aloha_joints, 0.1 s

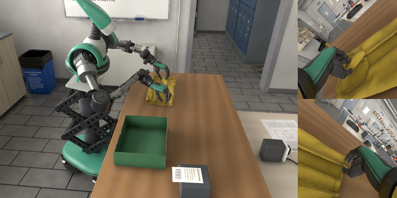R joints 54 54 -57 127 16 -79 69, 535 -166 836, 25 -3 -97, 96 -10 25, 24, tips 15 27 125, 21 66 125, 4 67 125, -13 67 122, -27 69 109. L joints 55 57 -56 130 24 -73 61, 517 149 843, 21 0 -98, -97 9 -21, 25, tips 15 -27 124, 21 -67 125, 4 -67 125, -13 -67 122, -28 -69 109. Torso joints 180. Base. Camera 558 -1509 1597, -8 87 -49, 100 9 1
[0.964, 0.997, -0.979, 2.261, 0.428, -1.280, 1.060, 0.26, 0.015, -0.027, 0.124, 0.021, -0.067, 0.125, 0.004, -0.067, 0.125, -0.013, -0.067, 0.122, -0.028, -0.069, 0.109, 0.951, 0.942, -0.996, 2.211, 0.285, -1.383, 1.210, 0.25, 0.015, 0.027, 0.125, 0.021, 0.066, 0.125, 0.004, 0.067, 0.125, -0.013, 0.067, 0.122, -0.027, 0.069, 0.109, 0.180, 0.000, 0.000, 0.000]

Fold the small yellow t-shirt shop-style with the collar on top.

[1.027, 1.003, -0.934, 2.253, 0.595, -1.323, 0.972, 0.33, 0.015, -0.025, 0.124, 0.021, -0.069, 0.125, 0.004, -0.069, 0.125, -0.013, -0.069, 0.122, -0.028, -0.071, 0.109, 1.007, 0.952, -0.939, 2.209, 0.457, -1.421, 1.126, 0.31, 0.015, 0.025, 0.124, 0.021, 0.067, 0.125, 0.004, 0.068, 0.125, -0.013, 0.069, 0.122, -0.027, 0.071, 0.109, 0.180, 0.000, 0.000, 0.000]
